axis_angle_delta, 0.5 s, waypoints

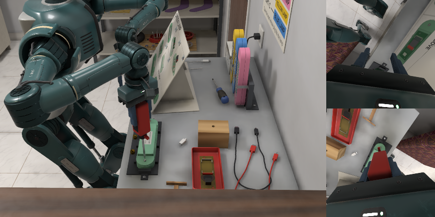R 336 -344 986, 1 0 -100, -74 -67 -1, 42. L 252 5 889, -1 0 -100, 94 34 -1, 60. Base. Camera 468 -1212 1638, -6 81 -58, 100 5 -3

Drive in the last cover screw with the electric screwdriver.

right position: -0.1 1.0 0.9; rotation: 0.02 0.13 -0.99 0.6; gripper: 3.2
left position: 0.0 0.0 -0.1
base: 0.0 0.0 0.0
